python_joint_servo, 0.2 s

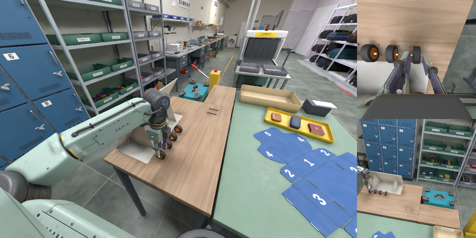R joints -105 101 74 122 -105 -98 66, 515 268 68, 0 5 -100, -100 -6 0, 30. Torso joints 620. Base. Head 26 37. Camera 234 38 504, 72 35 -60, 44 -90 0
arm.servo_j([-1.824, 1.769, 1.294, 2.135, -1.840, -1.714, 1.159])
arm.gripper.move(0.030)
torso.move(0.620)
base.move(0.000, 0.000, 0.000)
head.move(0.452, 0.648)

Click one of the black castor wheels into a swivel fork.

arm.servo_j([-1.827, 1.772, 1.322, 2.146, -1.825, -1.689, 1.157])
arm.gripper.move(0.009)
torso.move(0.619)
head.move(0.449, 0.648)
